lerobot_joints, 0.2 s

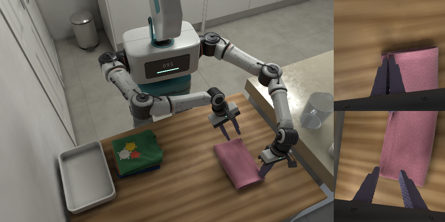R joints 94 -12 -97 81 -101 62 94, 417 233 912, 24 36 -90, 10 -93 -35, 45. L joints 84 40 -92 58 -82 75 24, 607 301 839, 7 -18 -98, 11 -98 18, 3. Torso joints 337. Base. Camera 1001 -236 1952, -61 16 -78, 28 96 -2
{"right_j1.pos": 94.2, "right_j2.pos": -11.6, "right_j3.pos": -97.0, "right_j4.pos": 81.4, "right_j5.pos": -101.1, "right_j6.pos": 62.4, "right_j7.pos": 94.2, "right_grip.pos": 35, "left_j1.pos": 83.7, "left_j2.pos": 39.6, "left_j3.pos": -91.8, "left_j4.pos": 58.2, "left_j5.pos": -82.5, "left_j6.pos": 75.4, "left_j7.pos": 23.7, "left_grip.pos": 2, "t1.pos": 336.9, "forward.pos": 0.0, "left.pos": 0.0, "turn_left.pos": 0.0}

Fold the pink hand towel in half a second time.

{"right_j1.pos": 94.2, "right_j2.pos": -11.6, "right_j3.pos": -97.0, "right_j4.pos": 81.4, "right_j5.pos": -101.1, "right_j6.pos": 62.4, "right_j7.pos": 94.2, "right_grip.pos": 35, "left_j1.pos": 83.4, "left_j2.pos": 39.7, "left_j3.pos": -91.7, "left_j4.pos": 58.1, "left_j5.pos": -82.4, "left_j6.pos": 75.2, "left_j7.pos": 23.4, "left_grip.pos": 0, "t1.pos": 336.9, "forward.pos": 0.0, "left.pos": 0.0, "turn_left.pos": 0.0}
